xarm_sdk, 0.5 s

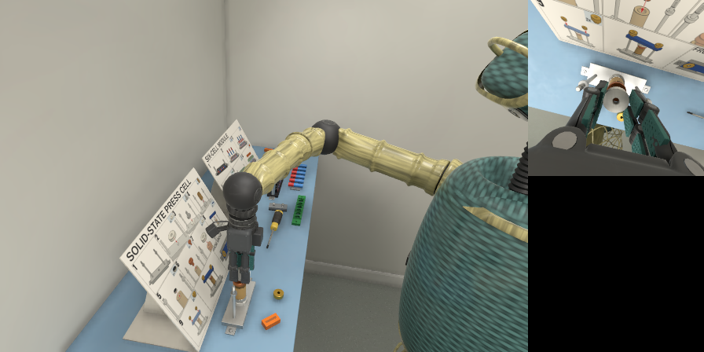R 517 292 127, -1 1 -100, 49 -87 -1, 37. Base. Camera 79 753 737, 56 -68 -47, -76 -65 3
arm.set_servo_cartesian([517.4, 292.2, 126.6, -179.5, 0.1, 29.1])
arm.set_gripper_position(283)
base.move(0.0, 0.0, 0.0)

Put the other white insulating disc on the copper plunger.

arm.set_servo_cartesian([523.0, 294.5, 116.0, -179.5, -0.1, 29.1])
arm.set_gripper_position(264)
